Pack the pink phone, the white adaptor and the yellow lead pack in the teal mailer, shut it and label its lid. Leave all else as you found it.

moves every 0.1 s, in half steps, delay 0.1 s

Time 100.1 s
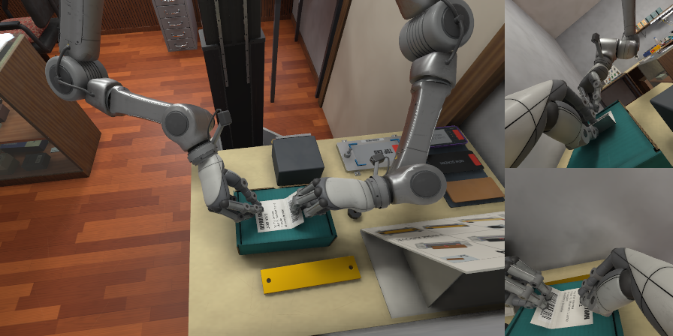C557 R499628311573567487483500401000t518545633i526555636m506553635r489545565e390599387 L523630311437577493577563508000t517457633i525444634m507445635r489453560e596576389

Lt496487495
Lt496487495
R503500501 Lt497490496i499505498m499504498
R519504500500498500500e516500484 L499498503499500498500t499497499i500502500m500502500
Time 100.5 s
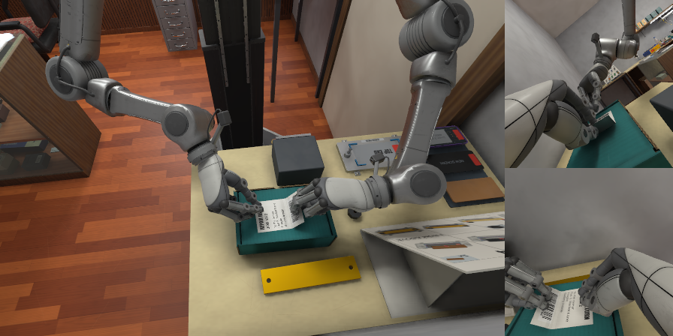C557 R499628311573567487483500401000t518545633i526555636m506553635r489545565e390599387 L523630311437578493577563508000t517457633i525445634m507445635r489453560e596576389

R537510497e531506480 L497498503501498496500t500501500i500499500m500499500
R535514497 L494496502501498491500
R521518502 L492496502502500487500t500501500i500499500m500499500
R509514503 L490494501501500483500t500501500i500498500m500499500
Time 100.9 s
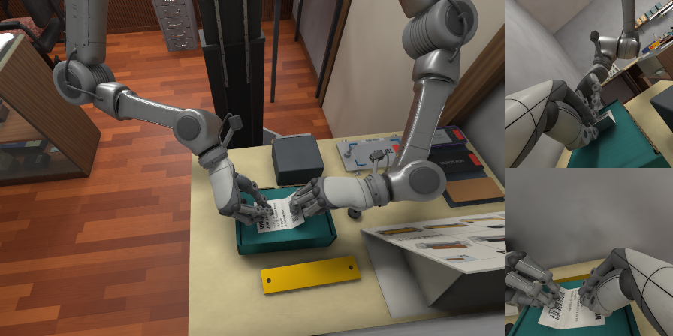C557 R505630310574567488484500401000t518545633i526555636m506553635r489545565e395600385 L523630311441580493580560509000t517458633i526443634m507443635r489453560e598575389

R501512504 L488494502502500479500t499503500i500497500m500497500
R497510503 L490496501502500474500t498509500i500492500m500491499r500501503
R497512503 L490496503504500472500t497515501i500489501m500487500r500501506
L492500502505500469500t497516501i500490501r500501506
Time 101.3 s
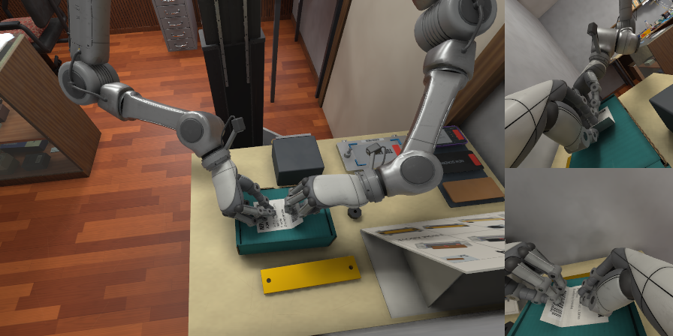C557 R506632310574566488484500401000t518545633i526555636m506553634r489545565e397601386 L522630311455589495589546509009t517462633i526438634m507437634r489454562e600569386

R499512503501500502500 L494500502504500467500t498512501r500501506
L498500501504500465500t499508500r500502505
R497512503 L503500501504500465500t499505500
L509500501502500468500
